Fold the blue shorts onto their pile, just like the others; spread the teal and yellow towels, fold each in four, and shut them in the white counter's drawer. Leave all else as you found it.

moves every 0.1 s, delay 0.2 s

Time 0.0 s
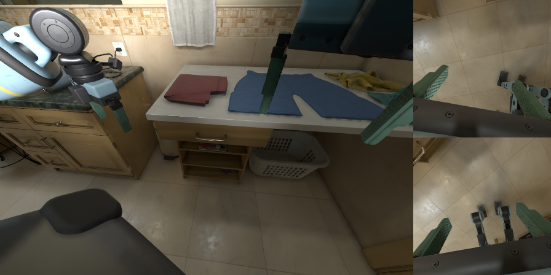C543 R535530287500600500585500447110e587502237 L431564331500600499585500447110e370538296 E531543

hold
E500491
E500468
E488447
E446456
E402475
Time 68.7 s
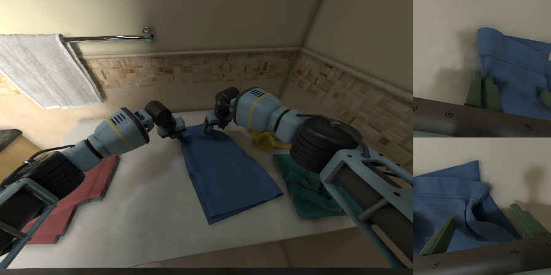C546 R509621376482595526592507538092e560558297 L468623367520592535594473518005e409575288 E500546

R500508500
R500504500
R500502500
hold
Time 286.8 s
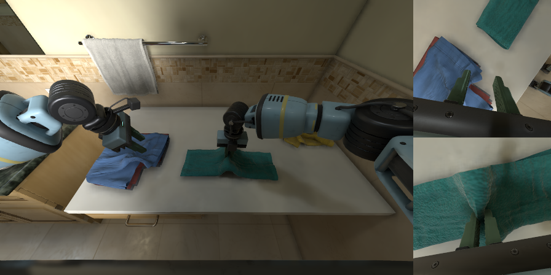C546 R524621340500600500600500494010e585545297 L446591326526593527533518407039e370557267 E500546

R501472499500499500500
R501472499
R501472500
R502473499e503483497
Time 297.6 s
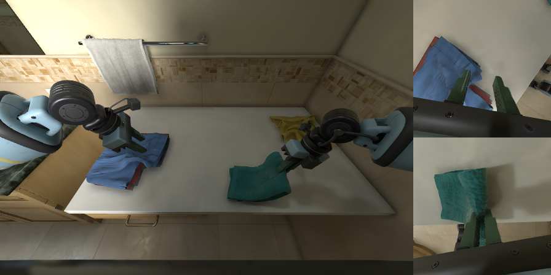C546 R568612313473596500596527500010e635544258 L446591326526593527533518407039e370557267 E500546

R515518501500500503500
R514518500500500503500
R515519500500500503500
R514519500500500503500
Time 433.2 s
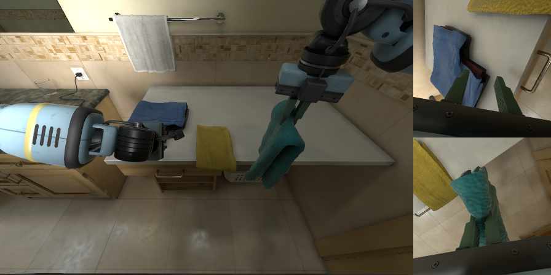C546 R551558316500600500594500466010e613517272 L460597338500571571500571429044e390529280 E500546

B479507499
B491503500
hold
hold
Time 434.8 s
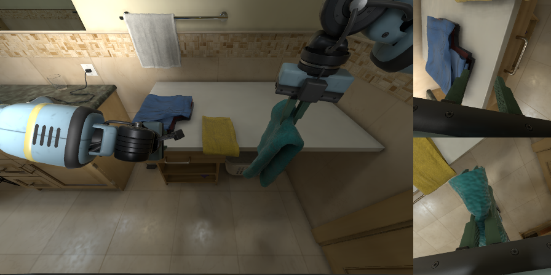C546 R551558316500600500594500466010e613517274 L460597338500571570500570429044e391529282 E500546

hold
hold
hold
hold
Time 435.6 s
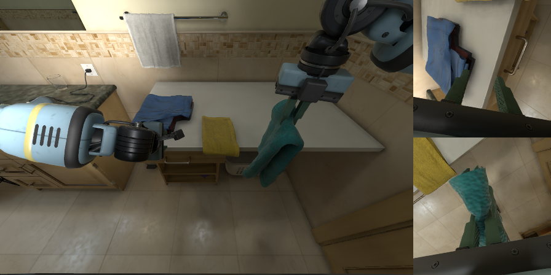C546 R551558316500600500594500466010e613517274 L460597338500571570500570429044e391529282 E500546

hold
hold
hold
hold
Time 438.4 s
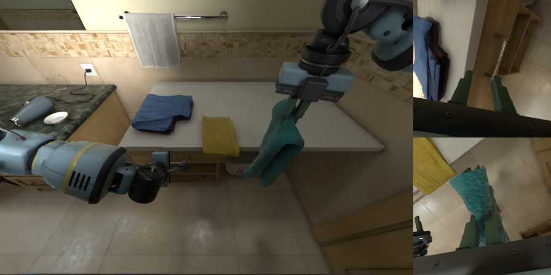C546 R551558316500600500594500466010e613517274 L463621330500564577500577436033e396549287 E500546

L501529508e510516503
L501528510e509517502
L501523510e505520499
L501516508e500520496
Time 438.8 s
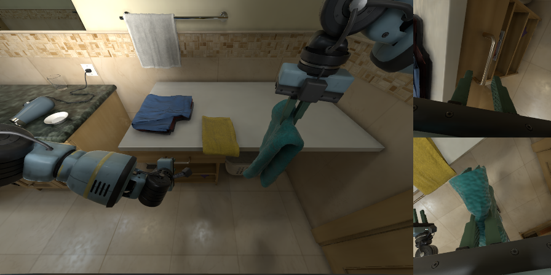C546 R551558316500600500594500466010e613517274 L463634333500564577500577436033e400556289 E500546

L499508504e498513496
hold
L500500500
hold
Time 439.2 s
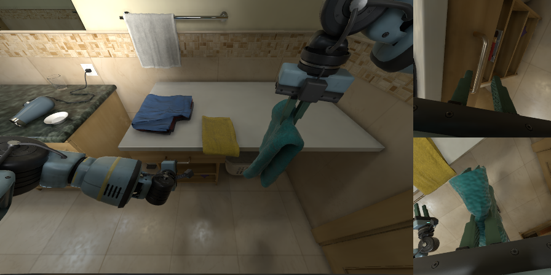C546 R551558316500600500594500466010e614517274 L463640336500564577500577436033e400562287 E500546

hold
L500501502
L500502504
L500502505
L500502505
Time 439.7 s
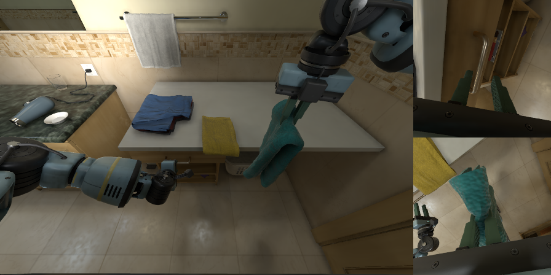C546 R551558316500600500594500466010e613517274 L463641337500564577500577436033e400562288 E500546

L500503505
L500503505
L500503505
L500503505
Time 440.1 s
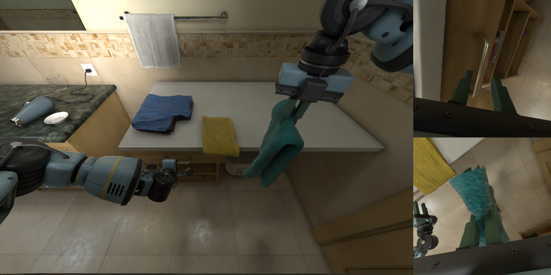C546 R551558316500600500594500466010e613517274 L463642339500564577500577436033e401563288 E500546

L500503505
L500503504
L501503504499500500500
L500503505
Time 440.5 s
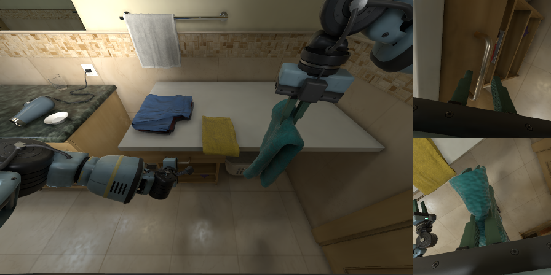C546 R551558316500600500594500466010e613517274 L463643341500564577500577436033e402563288 E500546

L500503505
L500504503
L500504504
L500504504
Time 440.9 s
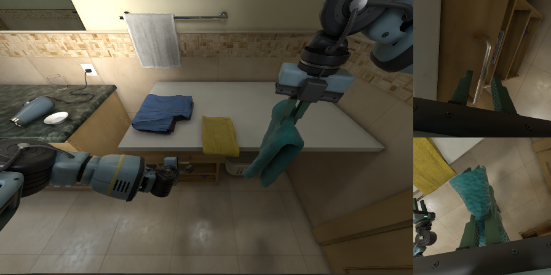C546 R551558316500600500594500466010e613517274 L463645343500565576500576435033e403564288 E500546

L500504504
L499503503
L500502502
hold
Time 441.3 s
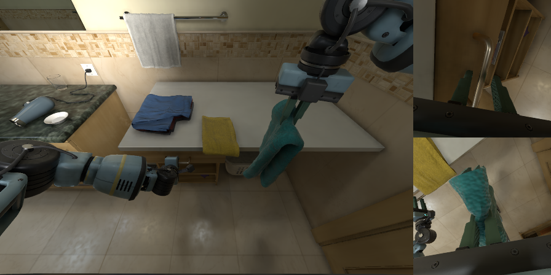C546 R551558316500600500594500466010e613517274 L463646345500565576500576435033e403565288 E500546

L500500500
hold
L500500500500500500467
hold
hold
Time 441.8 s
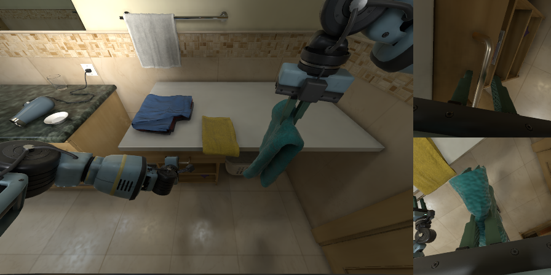C546 R551558316500600500594500466010e613517274 L463646345500565576500576435031e404565288 E500546

hold
L500502498
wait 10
L500501496
L500501493
L500501491
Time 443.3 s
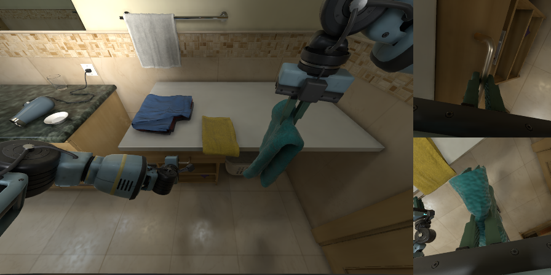C546 R551558316500600500594500466010e613517274 L463646346500564576500576436011e404565288 E500546

L500501488
L500501487
L500502486
L500502487
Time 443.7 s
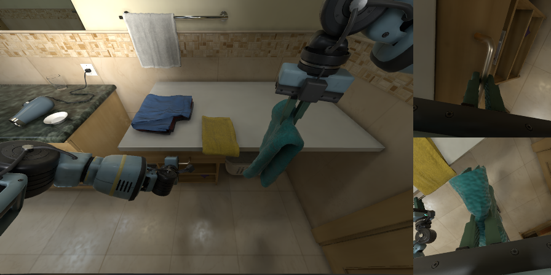C546 R551558316500600499594500466010e613517274 L463646344500564577500577436011e403565288 E500546

L500502487
L500502487
L500502488
L500502488
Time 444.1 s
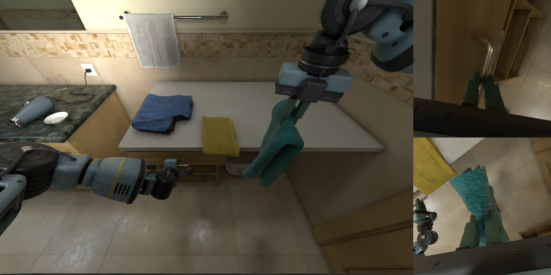C546 R551558316500600499594500466010e613517274 L463646342500564577500577436011e402566287 E500546

L500502488
L500502487
L500502488
L500502488
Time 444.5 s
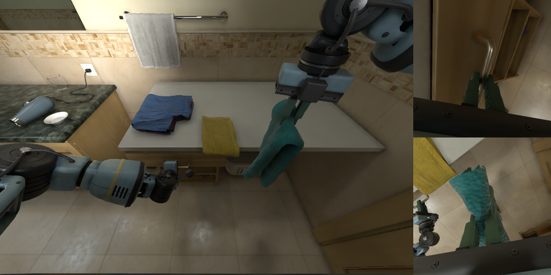C546 R551558316500600499594500466010e613517274 L463646339500564577500577436011e401566287 E500546

L500502488
hold
hold
hold
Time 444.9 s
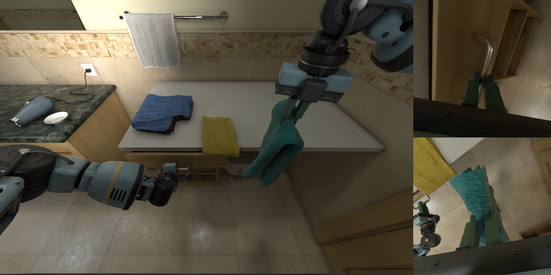C546 R551558316500600499594500466010e613517274 L463646337500564577500577436011e401567286 E500546

L500502492
L500502485
L501502478
L501502475
L501502476
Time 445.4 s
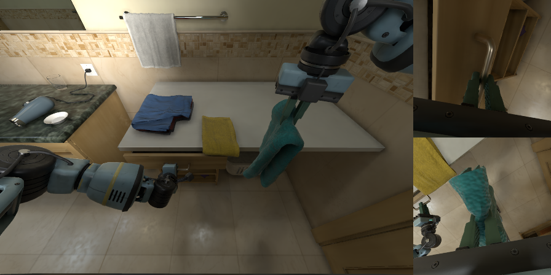C546 R551558316500600499594500466010e613517274 L463646334500564577500577436011e400567286 E500546

L501502476
L501502476
L501502475
L501502475
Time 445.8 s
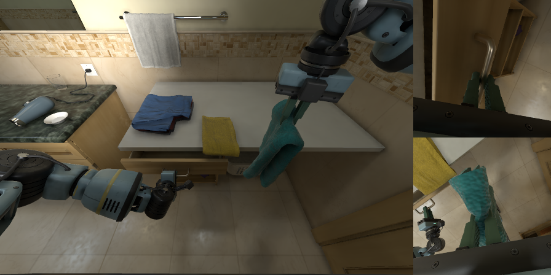C546 R551558316500600499594500466010e613517274 L463646327500564577500577436011e399569284 E500546

L502502475
L502502476
L502502476
L502502475
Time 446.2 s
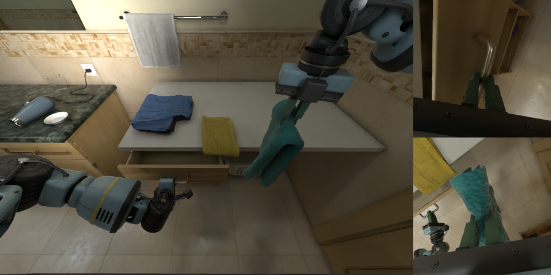C546 R551558316500600499594500466010e614517274 L463646319500564577500577436011e398572283 E500546

L502502475
L502502475
L502502475
L503502475
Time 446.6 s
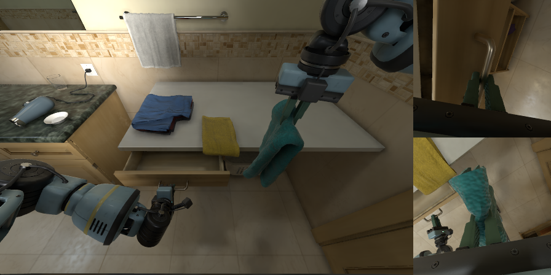C546 R551558316500600499594500466010e614517274 L463646311499564577500577436011e397575281 E500546

L503502475
L503502476
L503501475498501499500
L503501475
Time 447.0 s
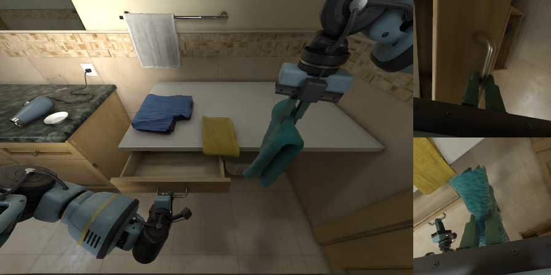C546 R551558316500600499594500466010e614517274 L463645303499564577500577436011e397578280 E500546

L503501475
L503501477
L503501484
hold
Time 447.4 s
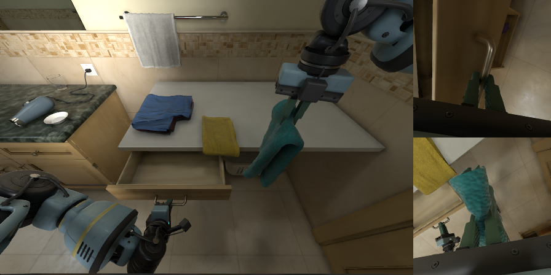C546 R551558316500600499594500466010e614517274 L463645296499564577500577436011e397581278 E500546

L503501493
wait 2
L503501491
L503501488
L503501487
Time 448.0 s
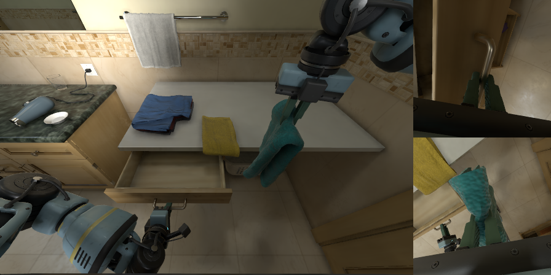C546 R551558316500600499594500466010e614517274 L463645294499564577500577436011e397582278 E500546

L503501487498502499500
L502501487
L502501487
L502501488
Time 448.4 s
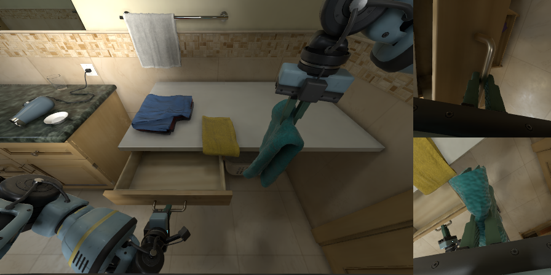C546 R551558316500600499594500466010e614517274 L463645291500564577499577436011e397583277 E500546

L502501488
L502501487
L502501487
L502501488
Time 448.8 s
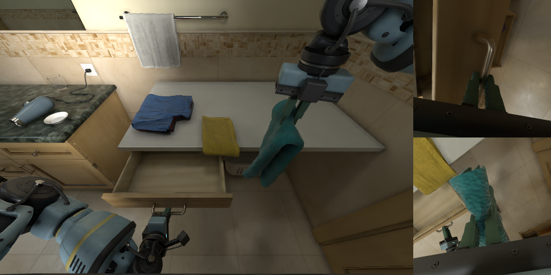C546 R551558316500600499594500466010e614517274 L463645289500564577499577436011e397584276 E500546

L502501488
L502500488
L502500487
L502500487
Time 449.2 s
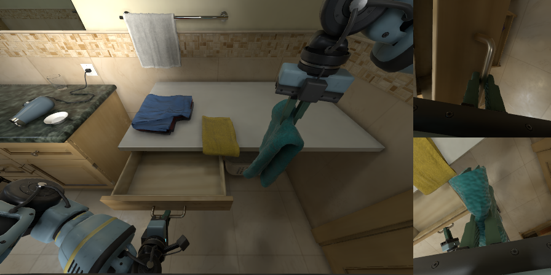C546 R551558316500600499594500466010e614517274 L463645286500564577499577436011e397585276 E500546

L502500488
L502500488
L502500488
L502500487
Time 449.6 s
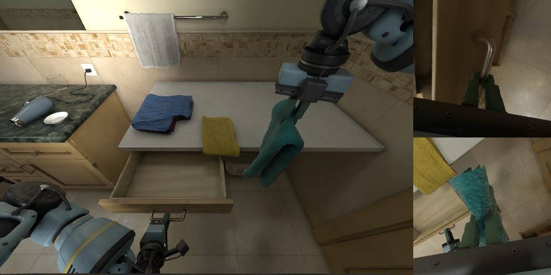C546 R551558316500600499594500466010e614517274 L463645284500564577499577436011e398587275 E500546

L501500488
L501500488
L501500488
L501500488
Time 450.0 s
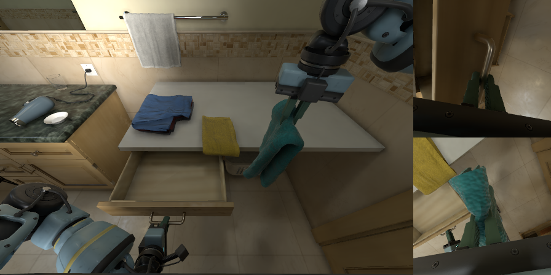C546 R551558316500600499594500466010e614517274 L463645281500564577499577436011e398588274 E500546

L501500488
L501500488
L501500488
L501500488
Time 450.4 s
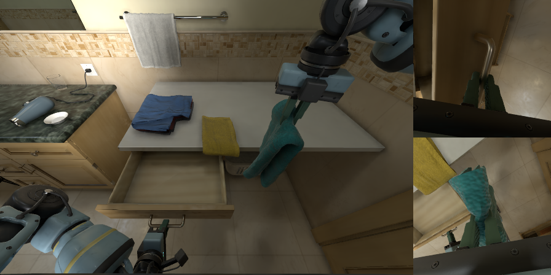C546 R551558316500600499594500466010e613517274 L463645279500564577499577436011e398589273 E500546

L501500487
L501500487
L501500488
L501500488
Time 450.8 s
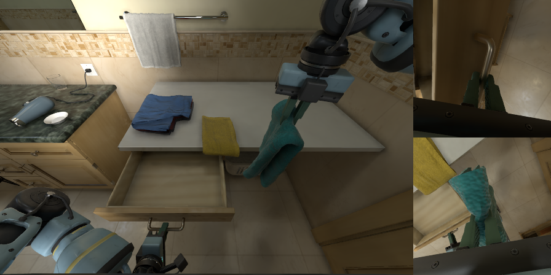C546 R551558316500600499594500466010e613517274 L463645276500564577499577436011e399591272 E500546

L501500488
L501500488
L501500488
L501499488
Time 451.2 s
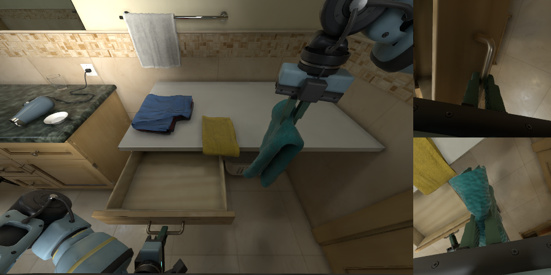C546 R551558316500600499594500466010e613517274 L463645274500564577499577436011e399592271 E500546

L501499488
L501499488
L500499488
L500499488
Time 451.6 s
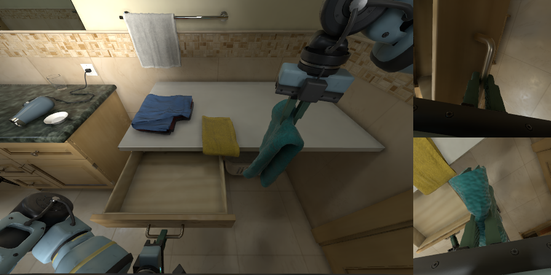C546 R551558316500600499594500466010e614517274 L463645271500565576499576435011e400594270 E500546

L500499488
L500499488
L500499488
L500499488499500500500
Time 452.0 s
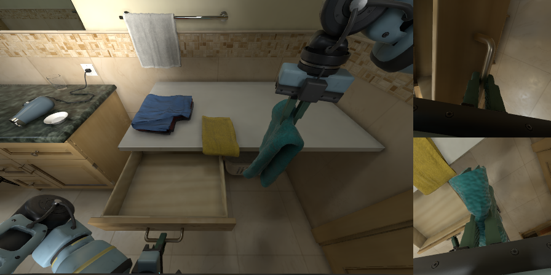C546 R551558316500600499594500466010e613517274 L463645269501565576499576435011e400595269 E500546

L500500499500500500500
hold
hold
hold
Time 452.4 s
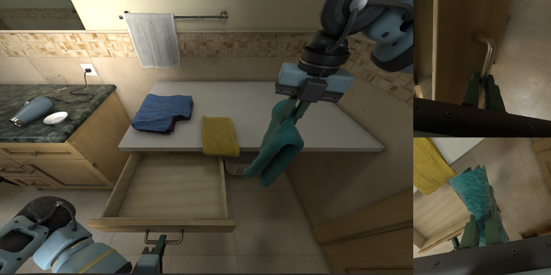C546 R551558316500600500594500466010e613517274 L463645269501564577499577436011e400596269 E500546

L500500499
hold
hold
hold
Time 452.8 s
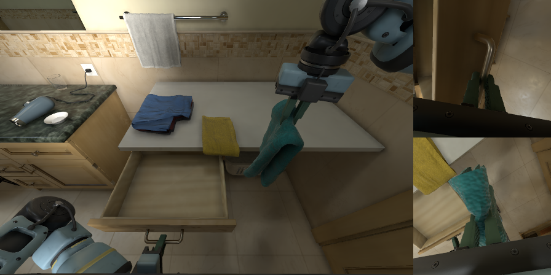C546 R551558316500600500594500466010e613517274 L463645269501564577499577436011e400596269 E500546

hold
hold
hold
hold
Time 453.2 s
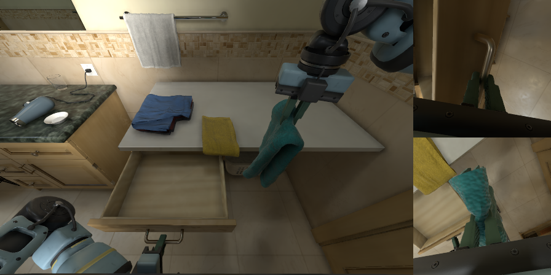C546 R551558316500600500594500466010e613517274 L463645268501564577499577436011e400596269 E500546

hold
hold
hold
hold
L500500499499500500522
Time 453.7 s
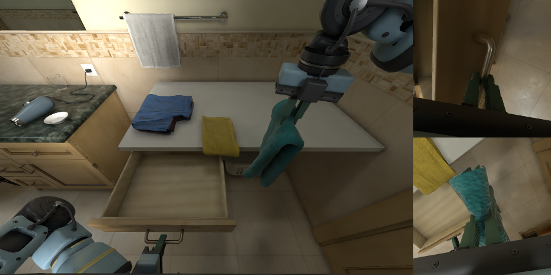C546 R551558316500600500594500466010e613517274 L463645269501564577499577436011e400596269 E500546

hold
L500500500500500500500
hold
hold
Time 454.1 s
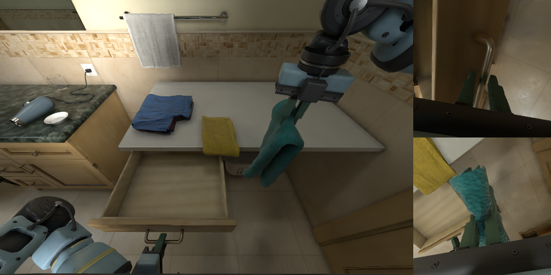C546 R551558316500600500594500466010e613517274 L463645268501565576499576435033e400596269 E500546

hold
L501496496499500500500
L502493493497499500500e498504495
L502492491496499500500e496507490
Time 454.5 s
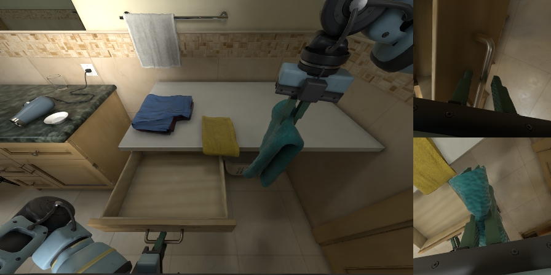C546 R551558316500600500594500466010e613517274 L463645268501565576499576435033e400596269 E500546

L502492492497499500500e496508490
Le498505494
L501498499
hold
